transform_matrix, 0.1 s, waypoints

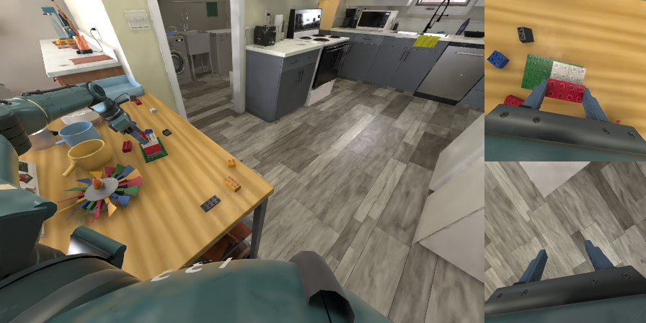R 444 -714 943, 21 -26 -94, -76 -65 1, 73. L 496 614 897, 30 -21 -93, -58 -81 0, 63. Base. Head 20 44. Camera 106 27 1298, 68 25 -69, 34 -94 0
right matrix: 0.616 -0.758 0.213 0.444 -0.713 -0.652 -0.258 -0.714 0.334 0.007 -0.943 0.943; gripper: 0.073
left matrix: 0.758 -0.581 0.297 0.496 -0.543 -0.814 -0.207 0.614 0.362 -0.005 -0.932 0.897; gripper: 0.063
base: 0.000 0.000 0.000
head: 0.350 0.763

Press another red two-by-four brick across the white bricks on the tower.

right matrix: 0.620 -0.758 0.205 0.444 -0.712 -0.653 -0.259 -0.713 0.330 0.014 -0.944 0.944
left matrix: 0.759 -0.583 0.288 0.496 -0.544 -0.812 -0.212 0.613 0.358 0.004 -0.934 0.897; gripper: 0.072
base: -0.001 0.000 0.000
head: 0.346 0.763
